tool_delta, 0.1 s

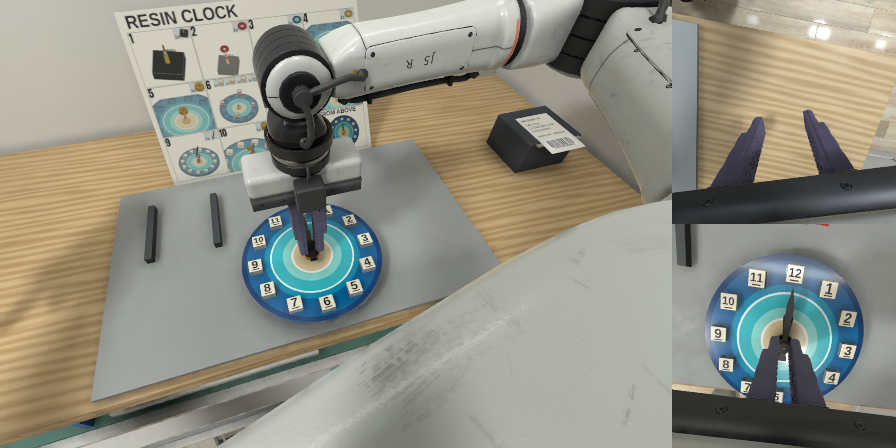R -38 400 276, 0 100 0, 96 0 28, 13. L -498 343 127, 0 100 0, -82 0 -57, 50. Base. Head -32 52. Camera 470, 0 79 61, 100 0 0

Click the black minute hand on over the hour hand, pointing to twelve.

R500500500500500500515 L500500500 B500500500
